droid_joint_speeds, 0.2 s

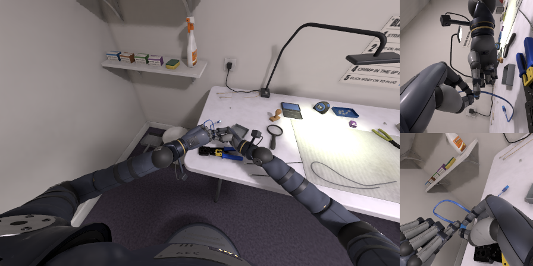R joints 28 36 -50 107 53 -18 77, 517 21 857, -2 98 -19, 100 1 -6, 0, tips 15 38 124, 16 57 125, 7 45 63, -10 42 56, -22 42 51. L joints 24 43 -53 125 -12 -22 11, 509 35 875, 86 -22 -46, -7 84 -54, 0, tips 15 -38 124, 16 -55 126, 6 -45 62, -10 -43 56, -22 -42 51. Torso joints 604. Base. Head 9 49. Camera 127 12 1312, 65 10 -75, 15 -99 0

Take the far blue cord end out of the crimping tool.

[0.00, 0.00, 0.00, 0.00, 0.00, 0.00, 0.00, 1.00, 0.000, 0.000, 0.000, 0.000, 0.000, 0.000, 0.000, 0.000, 0.000, 0.000, 0.000, 0.000, 0.000, 0.000, 0.000, 0.00, 0.00, 0.00, 0.00, 0.00, 0.00, 0.00, 1.00, -0.005, 0.035, 0.008, -0.004, -0.036, 0.009, 0.000, 0.000, 0.000, 0.000, 0.000, 0.000, 0.000, 0.000, 0.000, 0.000, 0.000, 0.000, 0.00, 0.00, 0.00]
